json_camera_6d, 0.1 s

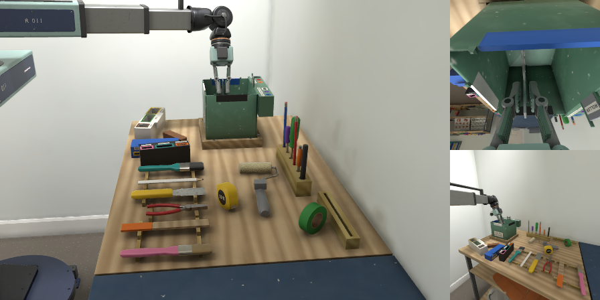R -7 -195 1423, 4 100 -3, 100 -4 9, 14. Base. Camera 560, 0 -91 -41
{"arm": {"position": [-0.007, -0.195, 1.423], "rotation": [-0.089, 0.034, 0.995, 0.995, -0.042, 0.091], "gripper": 0.014}, "base": [0.000, 0.000, 0.000]}

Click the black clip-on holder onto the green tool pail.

{"arm": {"position": [-0.007, -0.214, 1.415], "rotation": [-0.089, 0.034, 0.995, 0.995, -0.041, 0.091], "gripper": 0.014}, "base": [0.000, 0.000, 0.000]}
